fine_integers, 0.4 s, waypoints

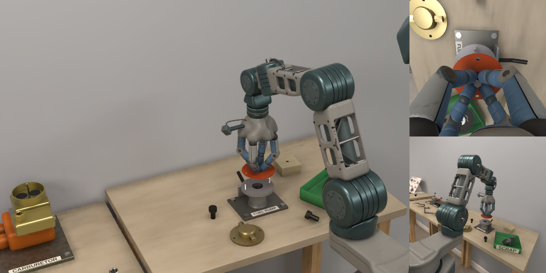R 608 -149 137, 0 0 -100, 40 -92 0, 12, tips 0 -15 158, 14 0 158, 0 16 158, -16 0 158. Base. Camera -460 1125 1142, 62 -62 -48, -72 -69 -4
60810,-14898,13660,30741,6366,-48,1176,0,-1454,15804,1444,0,15787,0,1622,15824,-1635,0,15832,0,0,0

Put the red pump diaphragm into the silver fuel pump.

60665,-14236,11257,30805,6259,-42,0,0,-408,15247,-56,0,14931,0,-77,14943,63,0,14945,0,0,1
